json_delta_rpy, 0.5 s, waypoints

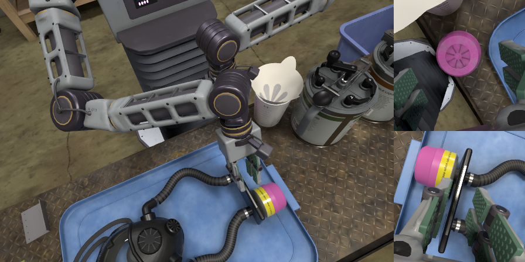R 660 -6 143, 42 -1 -91, 1 -100 1, 30. L 437 66 129, 3 14 -99, 97 -23 0, 99. Camera 815 -145 720, -48 13 -87, 40 91 -9

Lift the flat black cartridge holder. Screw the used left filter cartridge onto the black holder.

{"right": {"position": {"x": 10.9, "y": 1.1, "z": -51.1}, "rotation": {"roll": 0.0, "pitch": 0.0, "yaw": -0.4}}, "left": {"position": {"x": 0.5, "y": 9.6, "z": -60.7}}}
